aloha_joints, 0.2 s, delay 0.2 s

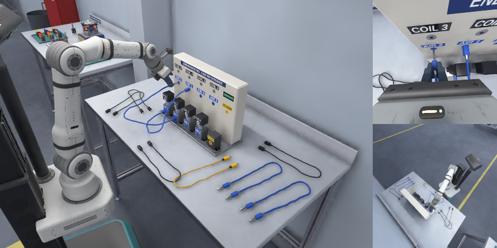R joints -25 6 103 -12 41 21, 575 207 179, 51 9 -86, 18 -98 0, 13. Torso joints 372. Base. Camera 84 -912 811, 37 72 -58, 89 -46 0
[-0.435, 0.109, 1.796, -0.202, 0.718, 0.368, 0.11, 0.372, 0.000, 0.000, 0.000]

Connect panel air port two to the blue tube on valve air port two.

[-0.422, 0.167, 1.727, -0.189, 0.729, 0.346, 0.00, 0.372, 0.000, 0.000, 0.000]
